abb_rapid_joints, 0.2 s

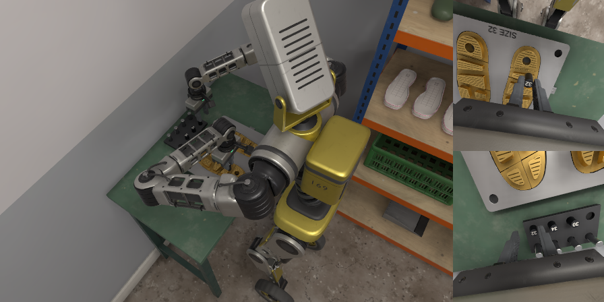R joints 76 26 -93 75 81 -78 53, 511 -130 73, -1 0 -100, 5 100 0, 35. L joints 75 21 -99 122 70 -86 101, 278 27 98, 1 0 -100, 3 100 0, 17. Torso joints 459. Base. Camera -154 539 1169, 36 -43 -83, -83 -55 -8
T_ROB_R: MoveAbsJ [76.2,25.8,-93.1,74.8,80.6,-78.2,53.0], vmax, fine, tool0;
T_ROB_R: g_MoveTo 35.5;
T_ROB_L: MoveAbsJ [74.8,20.9,-98.9,122.3,70.0,-85.9,101.5], vmax, fine, tool0;
T_ROB_L: g_MoveTo 17.0;
Set_torso [458.7];
Set_base [0.0,0.0,0.0];

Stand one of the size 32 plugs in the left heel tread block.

T_ROB_R: MoveAbsJ [75.4,22.6,-93.3,69.0,80.5,-76.7,50.2], vmax, fine, tool0;
T_ROB_L: MoveAbsJ [72.3,18.2,-101.0,123.2,66.8,-86.0,105.7], vmax, fine, tool0;
T_ROB_L: g_MoveTo 12.4;
Set_base [-0.3,0.0,0.0];
